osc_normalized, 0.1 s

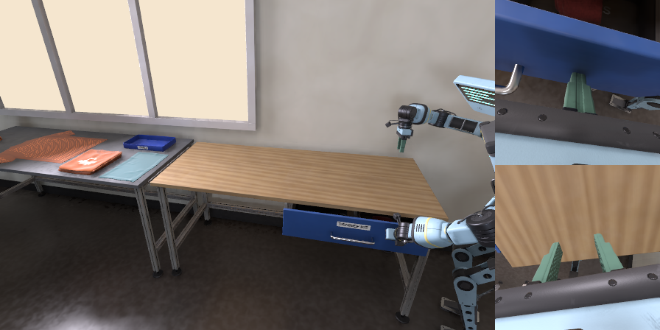R 522 -136 379, -4 9 -100, 30 -95 -10, 50. L 447 296 77, 19 -66 -73, -96 -29 1, 0. Base. Camera 455 1591 1031, 49 -76 -44, -85 -53 -3

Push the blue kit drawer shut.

[0.000, 0.000, 0.000, 0.000, 0.000, 0.000, 0.10, 0.006, -0.007, 0.000, 0.000, 0.000, 0.000, 1.00, 0.000, 0.000, 0.000]
